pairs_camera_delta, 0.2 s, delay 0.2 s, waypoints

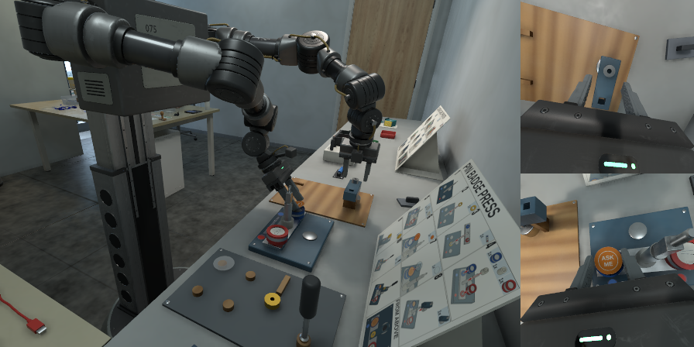R 106 82 807, 57 82 8, -37 34 -86, 48. L 315 5 905, 9 80 59, 89 20 -40, 54. Base. Camera 451, 3 -92 -38

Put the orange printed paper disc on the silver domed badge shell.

R: position x=-2 y=+5 z=+2 rotation rx=+0.3 ry=+0.2 rz=+0.3 grip=+10 | L: position x=+0 y=+0 z=-1 rotation rx=-0.3 ry=+0.5 rz=+0.3 | base forward=+0 left=+0 turn_left=+0.0
